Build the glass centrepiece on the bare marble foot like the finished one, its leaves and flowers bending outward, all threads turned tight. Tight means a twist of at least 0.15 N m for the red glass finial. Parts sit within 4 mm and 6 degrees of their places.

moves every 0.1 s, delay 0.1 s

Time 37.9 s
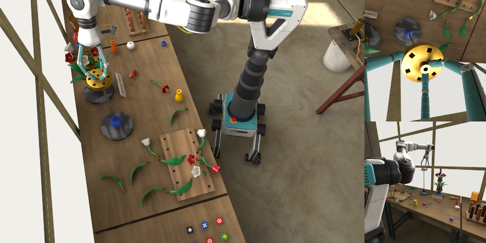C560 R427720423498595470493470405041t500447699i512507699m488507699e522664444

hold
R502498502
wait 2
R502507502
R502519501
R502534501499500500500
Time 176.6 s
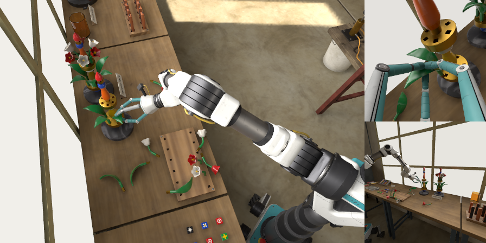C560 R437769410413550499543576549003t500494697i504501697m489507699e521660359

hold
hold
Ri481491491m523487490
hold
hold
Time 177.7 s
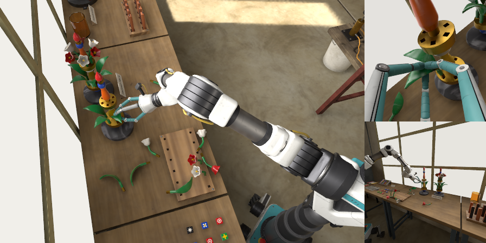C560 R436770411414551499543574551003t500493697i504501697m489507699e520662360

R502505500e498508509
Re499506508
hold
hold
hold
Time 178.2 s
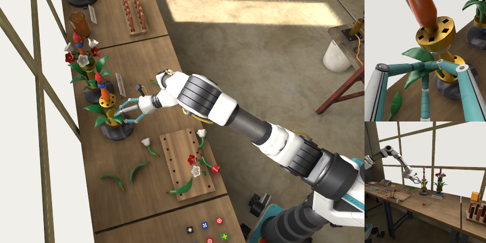C560 R436772411414551499543574552003t500493697i504501697m489507699e520663361

R502501500
R502504501
R502506501
R501506500499502500500
R498503496499509500500
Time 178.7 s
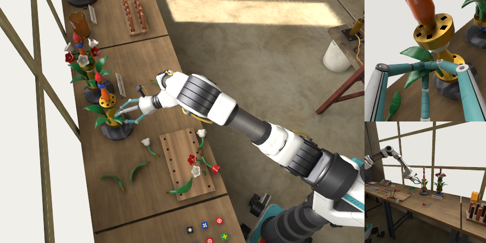C560 R436774412414551499543574552003t500493697i504501697m489507699e520664362

R494501492500517500500
R491498488500523500500
R489498487500527500500
R487498488500529500500
R486499489500529500500m522486490
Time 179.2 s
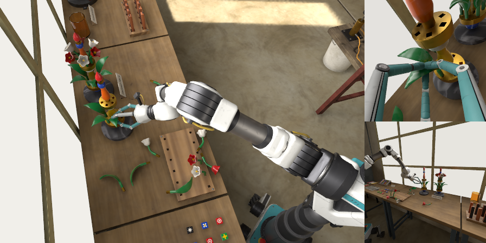C560 R432775410417551522556574537003t500493697i504501697m489507699e519661354

R487499491500526500500
R490499493500522500500
R494499496500514500500
Rt500510496i486493493m516489493
Rt500503499i495498498m506496498
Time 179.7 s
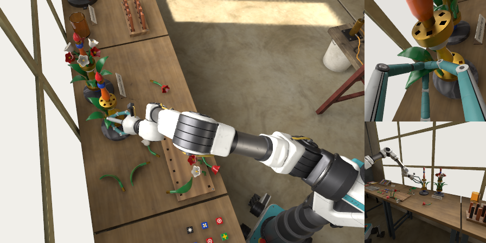C560 R428775408429551547565574518003t500493697i504500697m489507699e516663333

Rt500499500i501500500m499500500
Rt500499500i501501500m499501500
Rt500498500i501501500m499501500
Rt500498500i502501500m499501500
Rt500494500i506504500m496502499
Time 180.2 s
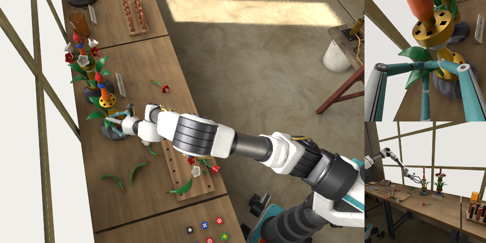C560 R428775408429551548565574517008t500491697i506501698m487508699e516664332

Rt500492501i509507501m494503500
Rt500492501i509507501
Rt500495502i506505502m497501501
Rt500497501m500499500
Rm501499500
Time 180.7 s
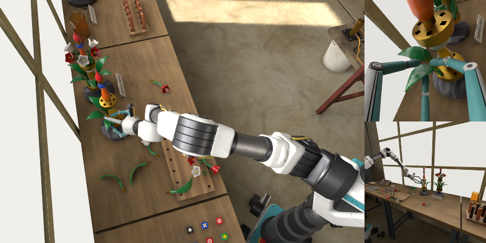C560 R428775408429551548565574517028t500481699i517509699m481511699e516664332

Rt500499500
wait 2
R510492495e502496500
R519486489500500501500e507489492
R527478484502500502500e510486482
R529473484504498505500t500499500i501501500m499500500
R524461491508495508500
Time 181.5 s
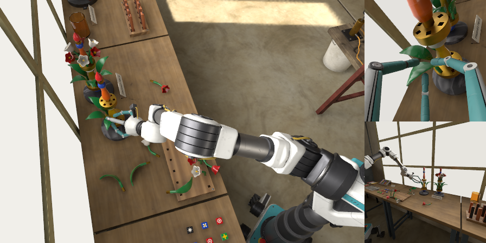C560 R432772406428551548564575518028t500480699i518510700m482510699e518660329

R517449498511491511500
R506436501512486511500
R498432496512482509500e515480502
R493437480511477504500e519474506
R491449461511473498500e522473503
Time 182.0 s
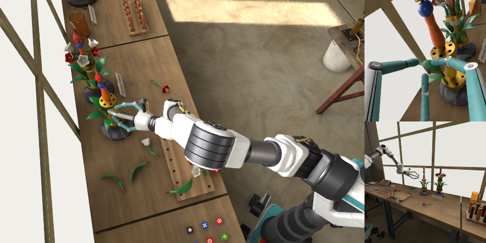C560 R437752403418536544552578534030t500479699i519511700m481510699e524653321

R491470443509472490500
R492490433508474483500
R495511431507479477500
R497523436507485474500
R500525451506491477500
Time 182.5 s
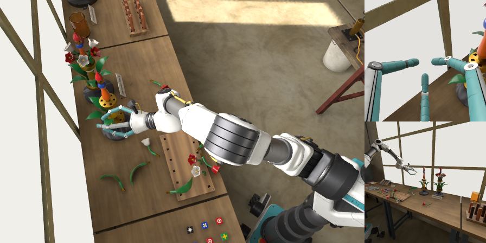C560 R433738381410541516541567561030t500479699i519511700m481510699e536641318

R501522467505496482500
R503519477504499486500
R503519481503500488500
R505519480503500488500e499495531
R504518482504500489500e495502513
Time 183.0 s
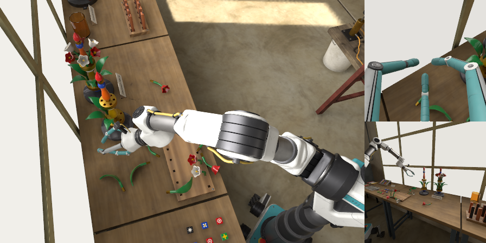C560 R433751362425565511552547571030t500479699i519511700m481510699e540637319

R503517484505501490500e489517472
R502517485506502491500e484537429
R505521484506503489500e483553407
R506522483506503489500e486561411
R507523486506504489500e489563427
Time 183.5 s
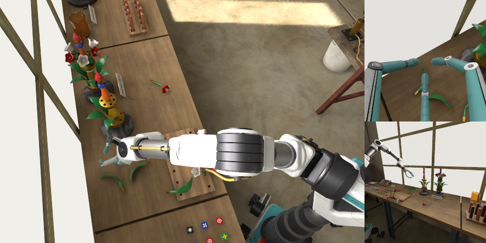C560 R434760355436575517559534573030t500479699i519511700m481510699e537644306

R508529485508505487500
R509537483511508485500
R511546478515510482500
R514554479519513482500e505624442
R519561483523515482500e508628460
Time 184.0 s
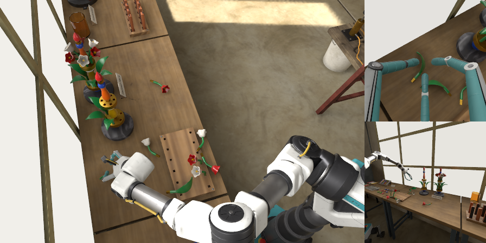C560 R438772350452583529568515571030t500479699i519511700m481510699e536677273

R523565490527517485500e512629477
R526567496530517488500e514625493
R523560503531516492500e513619510
R516550508529513495500e508607526
R509532509521509498500e503577528
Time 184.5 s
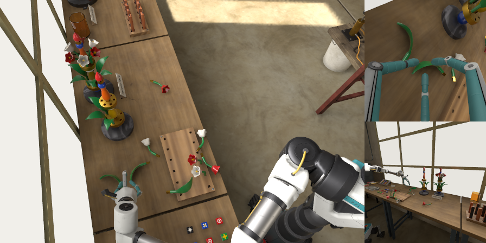C560 R449800347485570569582470548030t500479699i519511700m481510699e542729262

R505516507512504499500e499542520
hold
hold
hold
R501499507490497499500
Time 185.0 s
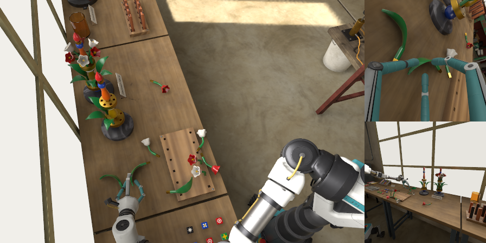C560 R451808350492556583585460535030t500479699i519511700m481510699e544749268

R501500515482494498500
R501502522478493498500
R500508523481493498500
R499513521488495499500
R498515518494498499500t500502500i497498500m502499500
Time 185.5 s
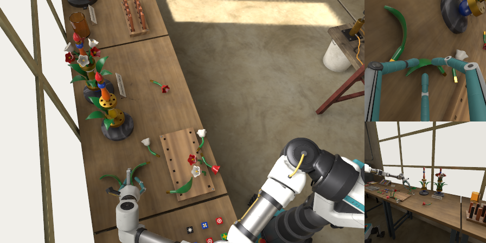C560 R451810355488572569581467549030t500479699i519511700m481510699e539738267

R500510512t500504500i495497500m504498500e489501511
R500504506t500504500
Rt500504500i495497500m504498500
Rt500504500i495497500m504498500
Rt500504500i495497500m504498500
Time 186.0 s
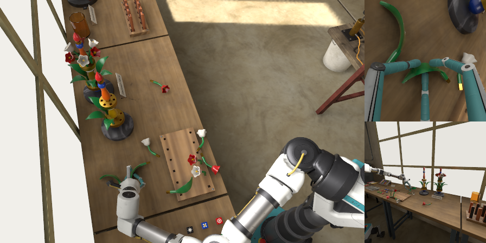C560 R450815359488575565580469552020t500483699i513508700m485508699e535736270

Rt500504500i495497499m504498500
Rt500504500i495497499m504498500
Rt500504500i499500500m500501500
Rt500501499i498500499m502499499
Rt500507497i489495495m511493495
Rt500513495i480489491m521487491
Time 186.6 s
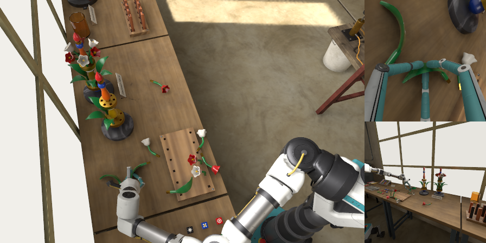C560 R450815359488575565580469552010t500489699i508504699m488507700e536736270

Rt500517493i476487489m526485488
Rt500515494i479491491
Ri480493491
Rt500513495i480491490
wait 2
R502487501
R503475502498501500500
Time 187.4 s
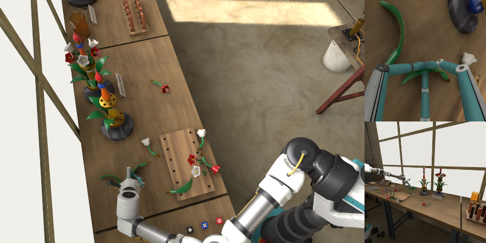C560 R450815359488575565580469552003t500493697i505500697m489506699e535736270

R508460508494506500500
R516454517488513500500e476450511
R528455535481520502500t500512495m526487488e468435522
R538462550475524505500e461423537
R542466563472524512500
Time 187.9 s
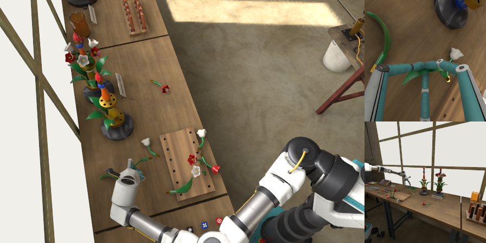C560 R454801363494582557585475545003t500493697i505500697m490506699e530721271

R538466569471521518500e462408568
R529466572473514525500e469402585
R521468571476508530500e478407599
R511469568480499533500e487423607
R502469564484492535500t500514494e496439614
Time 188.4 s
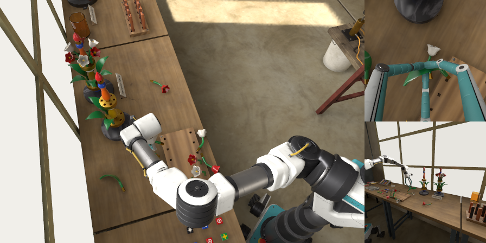C560 R466788389480596521596515524003t500493697i505500697m490507699e516681300

R493470557489484536500e501460615
R487472550492479536500t500514495m524486489e505480614
R483475542495475534500
R479478534496472532500
R478481525497469530500
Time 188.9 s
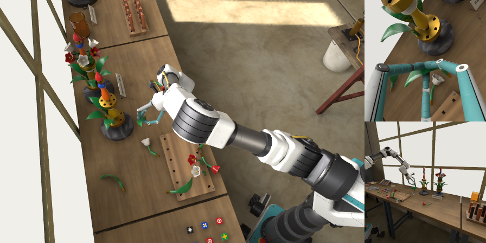C560 R462776410438578497574559532003t500493697i505500697m491508699e517663346

R477484517498467528500
R476487510499465526500
R475491505499464524500
R475499503499467520500
R478506504498473515500e507573549
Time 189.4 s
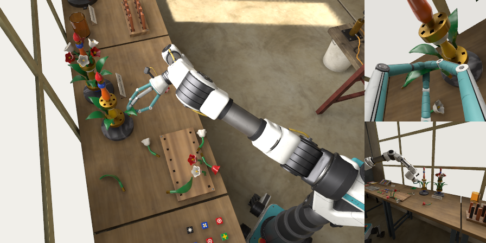C560 R450767417422548460523582552003t500493697i505500697m491508699e519679378

R485507503499482510500
hold
hold
hold
R502498498
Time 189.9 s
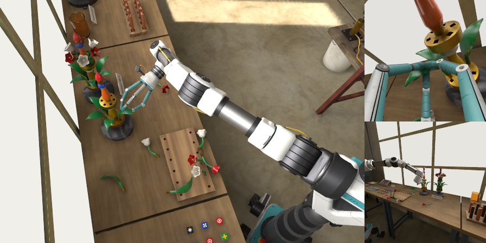C560 R443769417432534436492584553003t500493697i505500697m491508699e521697390

R501499499500501500500
R499499500498502497500
R497500500496504493500
R496501501495505491500
R496503500496505491500
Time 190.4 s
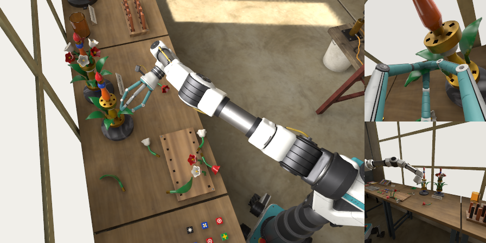C560 R442769417431535437495585552003t500493697i505500697m491508699e520696389

hold
R500501499499502497500
hold
hold
hold
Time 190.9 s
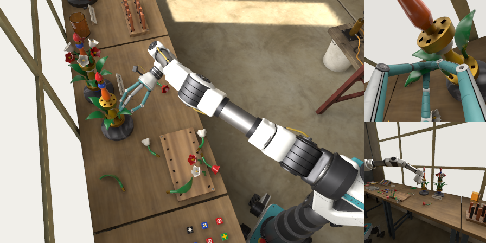C560 R441770418431538438505587548003t500493697i505500697m491508699e520696389

hold
R501498499
R501498498
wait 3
R502498500500499500500
hold
R501500500
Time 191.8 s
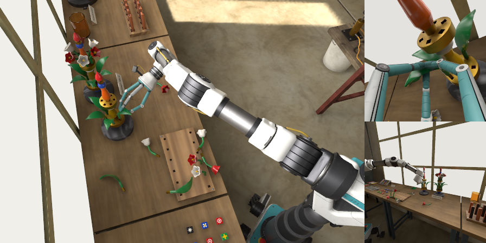C560 R441770417431538438505587549003t500493697i505500697m491508699e520696389

R501502500
R501504500
R502505500
R502503499
hold
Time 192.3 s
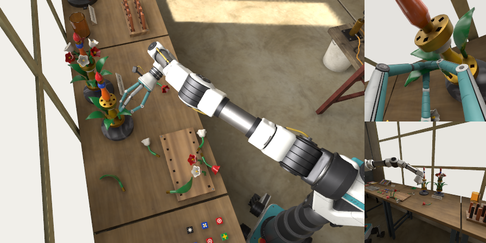C560 R441772418432538438505587548003t500493697i505500697m491508699e520697390

hold
hold
hold
hold
hold
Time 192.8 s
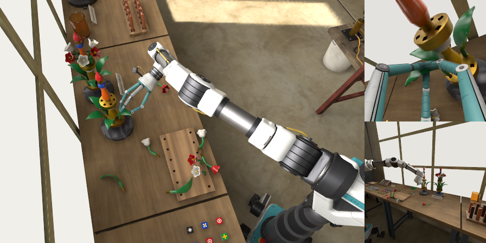C560 R441773418431538438505587548003t500493697i505500697m491508699e520698390

hold
R501499499
R501501499
R501504499500500499500
R502506499
R502506499500501499500
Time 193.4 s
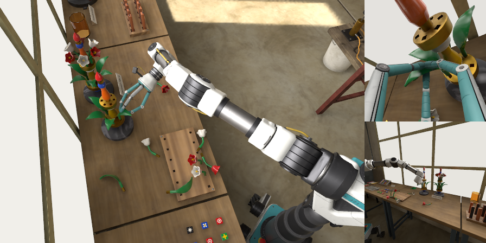C560 R441773418432538438505587548003t500493697i505500697m491508699e520698390

R501503495500508500500
R500500489500516500500
R498498483500523500500
R497498480500527500500
R495499480500528500500i479491490
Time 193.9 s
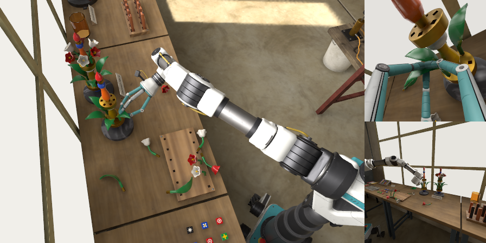C560 R440775416423538449512587547003t500493697i505500697m491508699e519691385

R495499481500528500500
R493499482500528499500m523485489
R492498483500529499500e499473471
R490498485500529499500e496479466
R489498486500529500500
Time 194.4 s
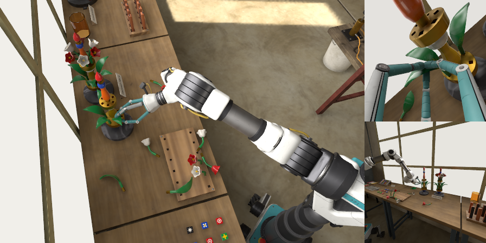C560 R435775411409538485530588537003t500493697i505500697m491508699e518673371

R487499487500529500500
R487499488500529500500m523484489
R486499490500529500500
R485498491500529500500
R484498493500529500500
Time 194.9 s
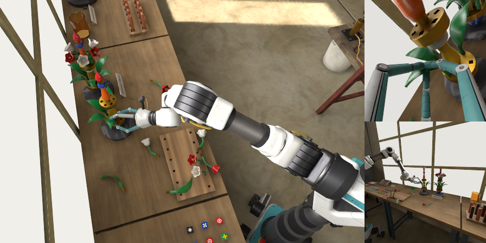C560 R430775408411538524543588521003t500493697i505500697m491508699e517665356

R484498495500529500500
R484498497500529500500
R484498498500529500500
R486498499500527500500
R489499499500523501500e491541440
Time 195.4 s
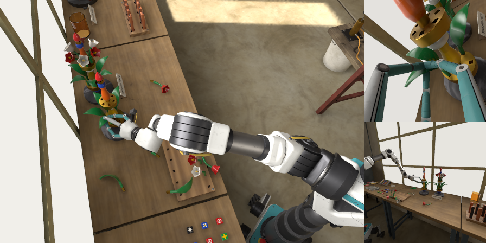C560 R424775409426539556549587504003t500493697i505499697m491508699e513669333

R493499499500515501500e494533461
Rt500510496i484493493m517488492e496521482
Rt500504499i494498498m506496498
Rt500499500i500501500m499500500
Rt500499500i501501500m499501500
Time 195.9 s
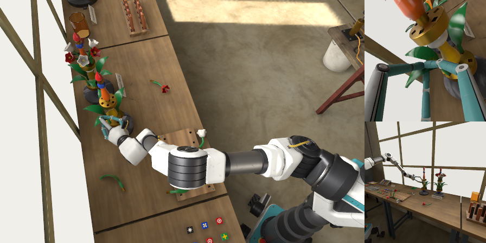C560 R421775409443539572548587491004t500493697i506499698m491508699e511679316

Rt500498500i501501500m499501500
Rt500498500i502501500m499501500
Rt500494500i506505500m495502500
Rt500492501i511509501m493502500
Rt500492501i509508501m494501500
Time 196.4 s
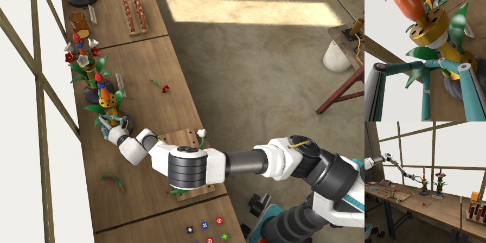C560 R420775409443538572548587492011t500489698i509501698m488510699e511679316

Rt500495501i505505501m498500500
Rt500497501m500499500
hold
hold
Ri500501500
hold
R502498501
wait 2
R509494492
R516489483499500500500
